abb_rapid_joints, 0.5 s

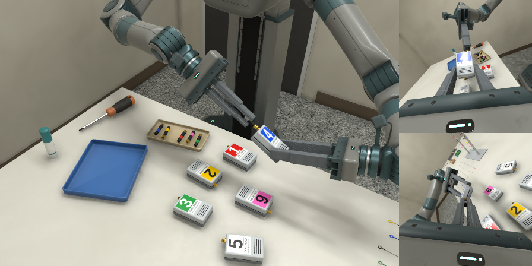R joints 68 -8 -72 74 -93 44 -147, 559 398 176, -7 89 -46, 53 -36 -77, 8. L joints 19 55 4 67 129 -95 78, 563 494 139, 29 -94 -19, -93 -22 -31, 49. Torso joints 675. Camera 1135 745 702, -58 -49 -65, -65 76 0
T_ROB_R: MoveAbsJ [67.5,-8.2,-72.2,74.0,-93.4,43.6,-147.3], vmax, fine, tool0;
T_ROB_R: g_MoveTo 8.4;
T_ROB_L: MoveAbsJ [18.9,54.8,3.8,67.2,128.9,-95.2,78.3], vmax, fine, tool0;
T_ROB_L: g_MoveTo 49.1;
Set_torso [674.7];

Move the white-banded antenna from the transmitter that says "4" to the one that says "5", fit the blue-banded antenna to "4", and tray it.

T_ROB_R: MoveAbsJ [66.6,-8.4,-70.6,74.0,-94.5,45.1,-119.2], vmax, fine, tool0;
T_ROB_R: g_MoveTo 18.4;
T_ROB_L: MoveAbsJ [18.8,54.9,3.9,67.1,128.9,-95.2,78.3], vmax, fine, tool0;
T_ROB_L: g_MoveTo 39.4;
